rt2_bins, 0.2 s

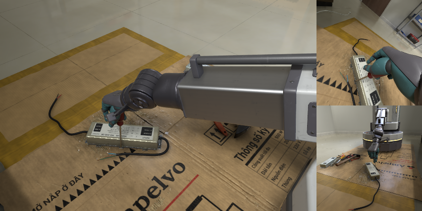R 766 162 118, 9 8 -99, 99 -11 8, 0, tips 23 52 123, 21 77 123, 5 47 100, -9 32 95, -17 31 59. Camera 325 434 655, 51 -53 -68, -72 -69 0

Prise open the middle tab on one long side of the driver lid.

0 128 126 128 128 129 100 255 128 128 128 128 128 128 128 128 128 128 128 128 128 128 128
